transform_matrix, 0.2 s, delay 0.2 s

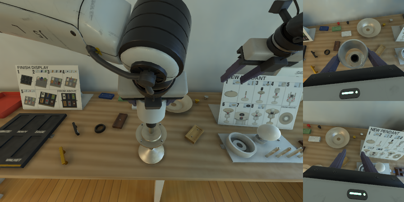R 531 -311 342, 57 -6 -82, -10 -99 0, 60. L 435 1 307, 61 2 -79, 3 -100 0, 95. Base. Head 0 39. Camera 156 0 537, 78 0 -63, 0 -100 0
right matrix: 0.812 -0.101 0.575 0.531 -0.083 -0.995 -0.058 -0.311 0.578 -0.001 -0.816 0.342; gripper: 0.060
left matrix: 0.791 0.032 0.611 0.435 0.023 -0.999 0.022 0.001 0.612 -0.003 -0.791 0.307; gripper: 0.095
base: 0.000 0.000 0.000
head: 0.000 0.681

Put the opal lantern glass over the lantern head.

left matrix: 0.786 0.032 0.617 0.430 0.024 -0.999 0.022 0.001 0.617 -0.003 -0.787 0.243; gripper: 0.090
